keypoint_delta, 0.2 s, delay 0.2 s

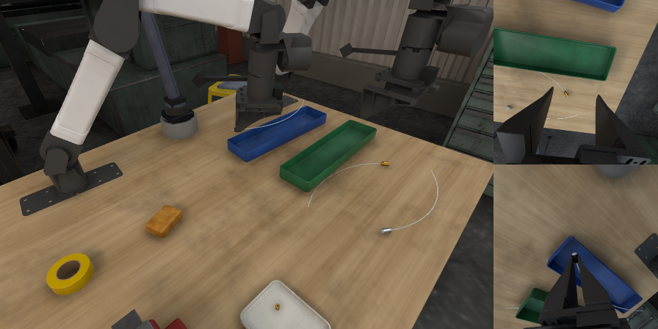R -30 328 591, -8 98 16, -6 -16 98, 9. L 278 284 576, -3 100 -1, 76 3 65, 75. Camera 1216, -2 60 80, 100 3 0

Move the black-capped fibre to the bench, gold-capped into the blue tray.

R435504488495499496486501485
